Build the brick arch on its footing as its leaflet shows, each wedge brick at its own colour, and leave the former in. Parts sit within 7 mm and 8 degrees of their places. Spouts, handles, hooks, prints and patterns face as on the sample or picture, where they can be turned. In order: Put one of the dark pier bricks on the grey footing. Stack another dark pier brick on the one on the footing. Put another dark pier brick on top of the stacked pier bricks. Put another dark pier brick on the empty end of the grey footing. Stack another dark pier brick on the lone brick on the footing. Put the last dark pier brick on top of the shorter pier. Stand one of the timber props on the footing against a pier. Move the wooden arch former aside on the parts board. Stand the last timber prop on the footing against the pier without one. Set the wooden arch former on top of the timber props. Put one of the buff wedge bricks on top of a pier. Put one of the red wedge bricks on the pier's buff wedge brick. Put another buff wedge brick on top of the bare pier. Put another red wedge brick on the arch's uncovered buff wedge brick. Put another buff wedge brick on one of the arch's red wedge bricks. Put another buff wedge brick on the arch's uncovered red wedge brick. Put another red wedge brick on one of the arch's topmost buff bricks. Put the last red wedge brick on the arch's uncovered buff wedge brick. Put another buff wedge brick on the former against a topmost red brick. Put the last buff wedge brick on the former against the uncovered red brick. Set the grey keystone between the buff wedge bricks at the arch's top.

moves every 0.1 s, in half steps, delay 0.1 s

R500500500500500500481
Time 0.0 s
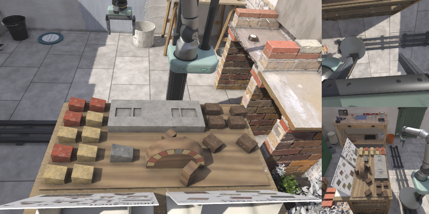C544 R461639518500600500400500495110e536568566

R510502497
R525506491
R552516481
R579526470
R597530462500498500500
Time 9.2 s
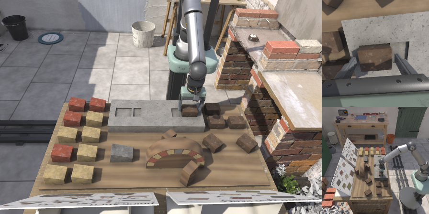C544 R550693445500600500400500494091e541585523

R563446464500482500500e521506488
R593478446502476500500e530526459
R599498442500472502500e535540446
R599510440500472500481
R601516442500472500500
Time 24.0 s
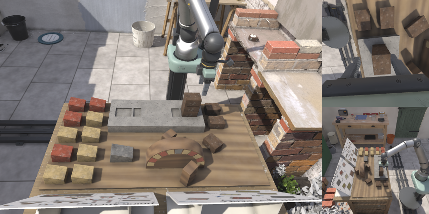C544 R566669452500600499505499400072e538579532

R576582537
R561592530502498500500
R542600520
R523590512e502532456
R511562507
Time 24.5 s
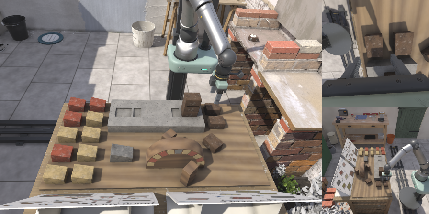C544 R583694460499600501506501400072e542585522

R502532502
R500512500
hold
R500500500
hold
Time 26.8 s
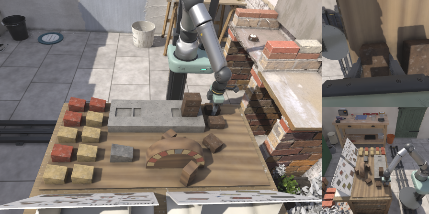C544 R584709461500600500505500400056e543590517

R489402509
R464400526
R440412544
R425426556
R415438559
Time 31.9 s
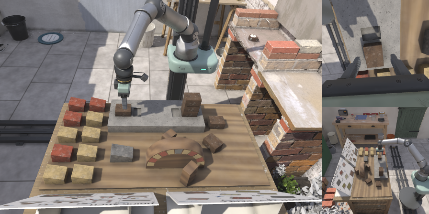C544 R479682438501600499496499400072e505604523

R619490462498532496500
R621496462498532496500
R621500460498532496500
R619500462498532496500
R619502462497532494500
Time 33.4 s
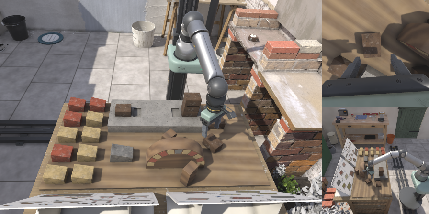C544 R573696406509599490422500437072e548614497

R506522495
R502506498
hold
hold
R502526498
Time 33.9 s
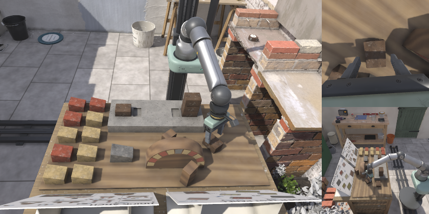C544 R574700405509599489422500437072e549615496

R504548496
R503550494
R504536496
R502520498
R500508500500502500460
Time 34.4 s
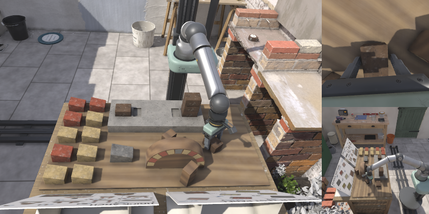C544 R575711404509599489422500437072e550621493

R500504500500502500460
R500504500500500500460
R500504500500500500490
R500504500500500500490
R500504500500500500490
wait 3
R502486500
R502462500
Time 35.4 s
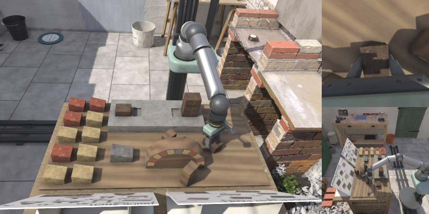C544 R575710404509599489422500438056e550621493

R500420500500508500500
R494392503502518500500
R469392511504538502500
R440408520506556501500
R411434531506564499500
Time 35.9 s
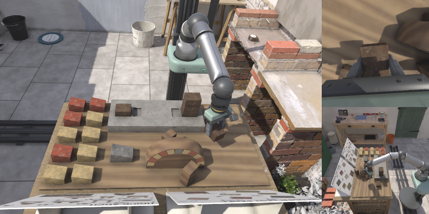C544 R568686406505599490408501462056e550609499

R395458537506566499500e461456536
R389472539506568501500e463464532
R387480537504568502500
R389484539502568502500
R387488539502568504500
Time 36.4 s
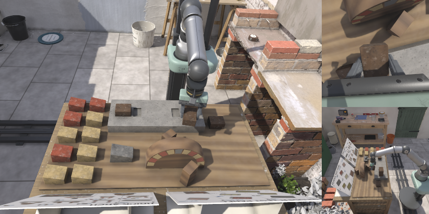C544 R538678417499600493404501527056e541598509

R387490539502568504500
R387492539502568504500
R385494540500568504500
R385496540498568504500
R387498539496568504500
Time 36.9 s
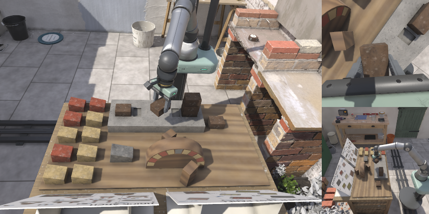C544 R506677428492600497441498581056e535594514

R387500539497568506500
R387502539497564506500
R387508539496556504500
R401518534496538504500
R420522528498520502500
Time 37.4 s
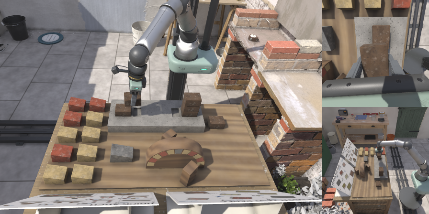C544 R475679439487599499492500600056e527596515

R451522517
R477520508
R494510503
hold
hold
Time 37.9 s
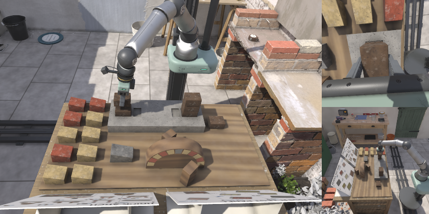C544 R468683441486599499495500600056e523599515

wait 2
R502514498
R502530496500500502500e494508497
R502530498
R500520500
R500514500
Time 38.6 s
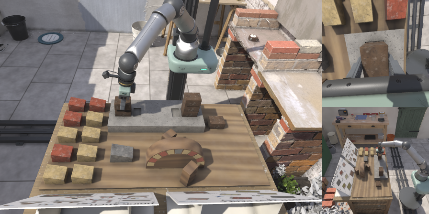C544 R469690441485599500495500600056e522601513

R500510500
hold
hold
R500502502500500500516
hold
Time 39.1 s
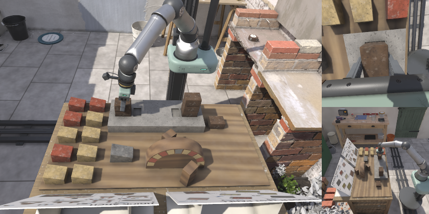C544 R469691441486599499495500600067e522601513

hold
hold
R502490500
R502474500
R506446499
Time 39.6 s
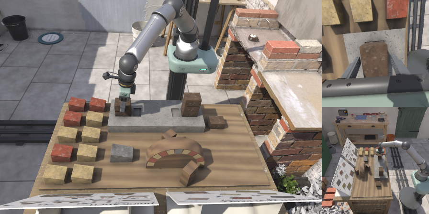C544 R469688441486599499495500600072e522600514

R510416499
R530406501
R564418500500500498500
R596444496500500496500
R612470495502500496500
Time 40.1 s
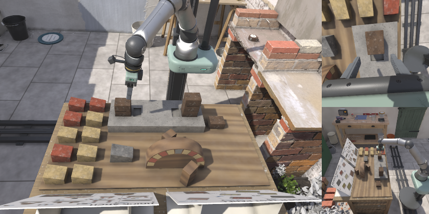C544 R483667440487599499495501600072e531590520

R616486496502500496500
R618492496502500496500
R620494496500500496500
R620498496499500494500
R620500496
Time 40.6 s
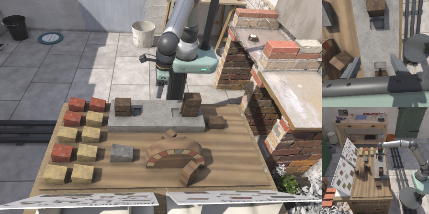C544 R516665439491600499495501600072e545583524

R620500496502500496500
R620502496502500496500
R618506494499500494500
R618512496e528500497
R618518496502500496500e529504493
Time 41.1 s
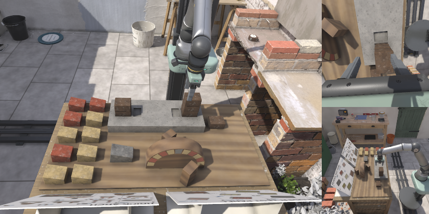C544 R549666438495600499495500600072e555582525

R614528495502500496500
R612542495499500494500
R600558498
R586576497500500496500
R566592497
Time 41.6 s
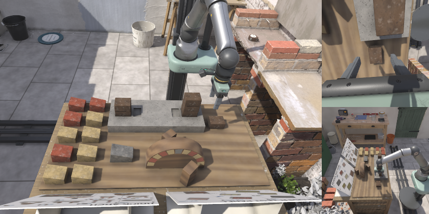C544 R578680437498600500495500600072e565586520

R542600498500498496500
R522588498
R510564499
R504534500
R500512500
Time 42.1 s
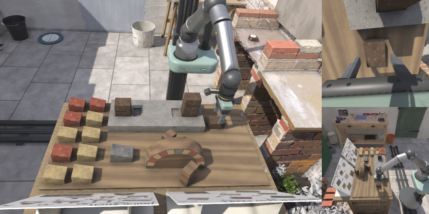C544 R585700437500600500495500600072e569594512

hold
hold
hold
R498524500502502500500
R498546500
R498548498
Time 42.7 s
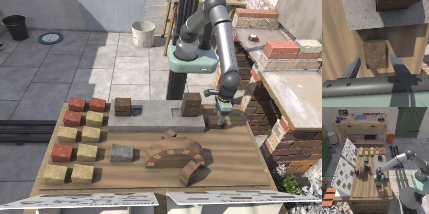C544 R585704437500600500495500600072e569596510

R500536500
R500522500
R500510500500500500460
R500502502500500500460
R500502500500500500460
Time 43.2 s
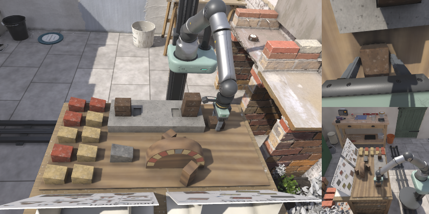C544 R585711437500600500495500600055e570599508

R500502500500500500490
R500502500500500500490
R500502500500500500490
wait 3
R500484500
R500462500
R500426500
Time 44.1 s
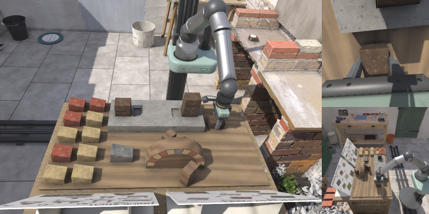C544 R584708437500600501495499600056e569597509

R500396498e486460538
R492380499
R482380500
R470384501
R456388500
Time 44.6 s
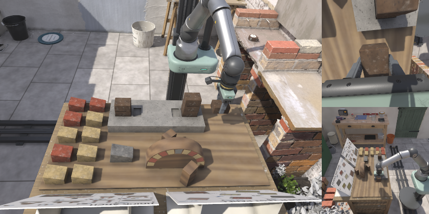C544 R581677437500600500495500600056e565586520

R442394502
R434400503
R422410502
R410422503
R400438504
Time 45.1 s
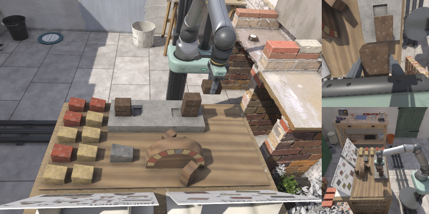C544 R561651438500600500495500600056e558581527

R392454505
R386468503
R382478504
R380488504
R380496504
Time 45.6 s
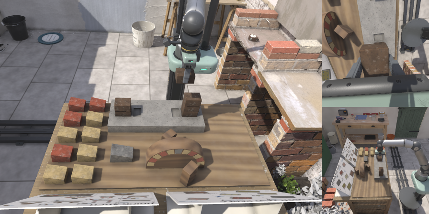C544 R529643439500600500495500600056e547581527

R382502504
R382508504
R382516504
R384526506e442528482
R388538505
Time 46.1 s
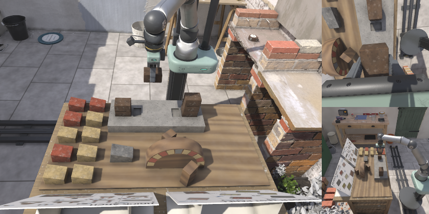C544 R496647440500600501495499600056e533588522

R394550505
R406566503
R418578502
R438578502
R458572502
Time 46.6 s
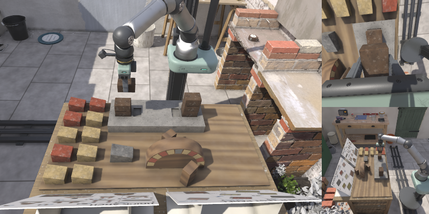C544 R471666441500600501495499600056e520599516

R480550502
R494528501
R500510500
hold
hold
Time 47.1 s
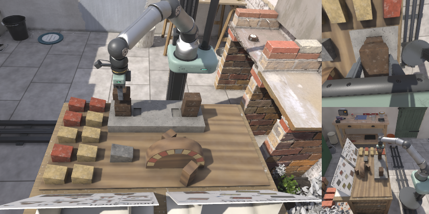C544 R468674441500600500495500600056e518601515

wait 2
R502514500
R502528498498498500500
R502530498
R502522500500500500500
R500514500
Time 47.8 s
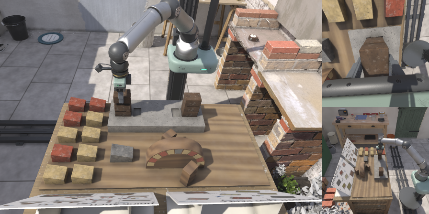C544 R468679441500600500495500600056e518602514

R500508500
hold
hold
R500500500500500500516
hold
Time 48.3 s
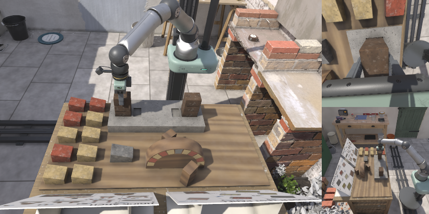C544 R468681441500600500495500600058e518602514

hold
hold
R500498500
R500482500
R500462500
R504430498500504500500
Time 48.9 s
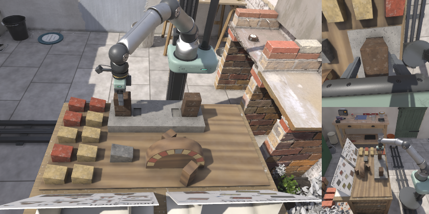C544 R468677441500600500495500600072e518601515

R515410488498512498500
R549438465498526496500
R580480440497540494500
R597510426495546494500
R597522428495546494500
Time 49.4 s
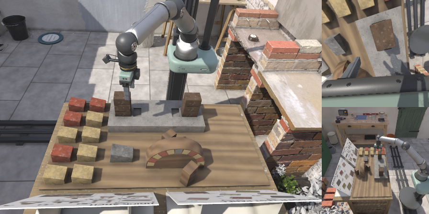C544 R484665429503600497523503597072e525602511

R595530428497546492500
R593536428497546492500
R592538431497546492500
R592542431497544492500
R586552435497538492500
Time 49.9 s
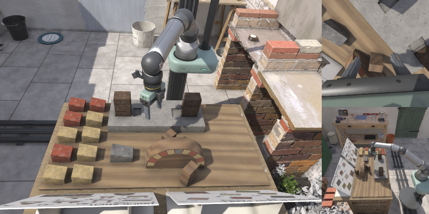C544 R510675409508599492562501578072e536613499

R575554444497530494500
R548548461498518496500
R524538480
R509520493
hold
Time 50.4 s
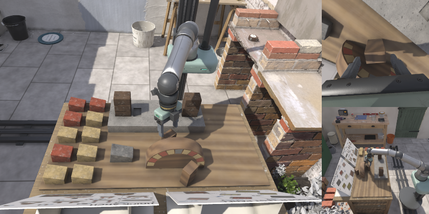C544 R522686400509599489573500568072e540622494

hold
hold
R502528496
R503556494502500500500
R505558493
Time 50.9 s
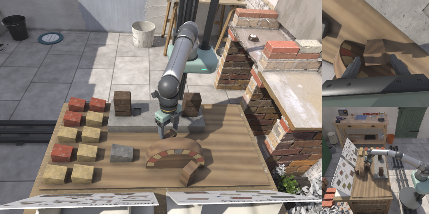C544 R523693400509599490573500568072e540625492

R504542496
R502524498
R500512498500500500460
R500504500500500500460
R500502500500500500460
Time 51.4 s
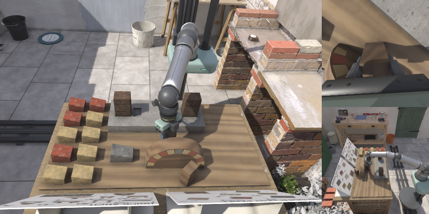C544 R523699399509599490573500568055e540628491

R500502500500500500490
R500502500500500500490
R500502500500500500490
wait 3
R500484500
R498462502500498500500
R491426511500492500500
R480404522500482500500
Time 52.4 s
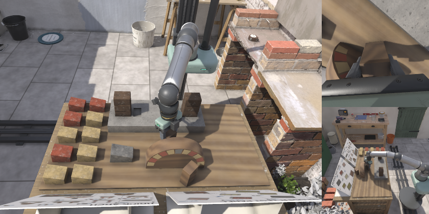C544 R523693399509599491572500569056e540624493

R466398540500468500500
R451410555502456502500
R435434573502452502500
R428460584502452500500
R423482590500452500500e458436559
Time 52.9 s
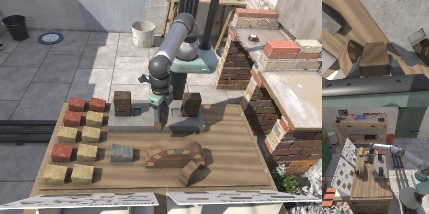C544 R510670414511599495543500590056e533607504

R421498592500452500500
R419508593502452498500
R426518586502456498500
R446540562500468498500
R468552537500480500500
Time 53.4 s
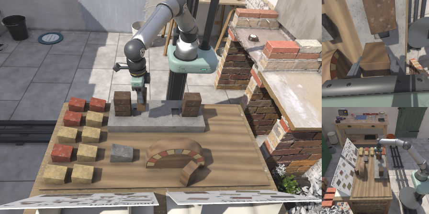C544 R489672438514599500501500600056e522597517

R485546516
R496530504500498500500
R500514500
hold
hold
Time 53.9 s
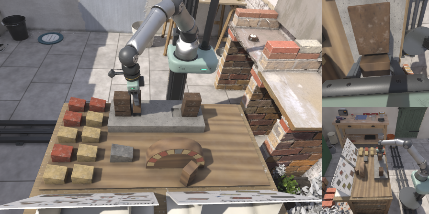C544 R486682442514599501494500600056e521598516

hold
R502512500
R504524502
R502526500
R500520500500500502500
R500516500
